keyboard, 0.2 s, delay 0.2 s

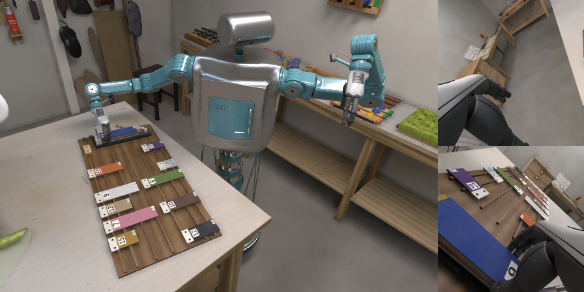R -516 882 1264, 0 100 0, 48 0 -88, 54, tips 15 11 124, 21 80 126, 4 80 125. L 447 487 884, 0 100 0, 23 0 97, 96, tips 15 12 123, 21 -106 124, 4 -106 125. Base. Camera 937, 3 59 81, 100 -5 0

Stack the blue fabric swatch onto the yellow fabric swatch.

R> z14 thumb 0 -6 0 index 0 6 0 middle 0 6 0
